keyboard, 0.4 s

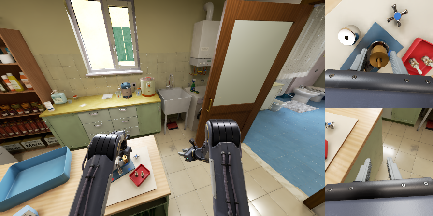R 144 683 522, -51 64 58, 75 0 66, 34. L -275 732 507, 0 100 0, 94 0 -33, 50. Base. Camera 822, 0 51 86, 100 0 0

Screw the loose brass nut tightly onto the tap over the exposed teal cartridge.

L> x50
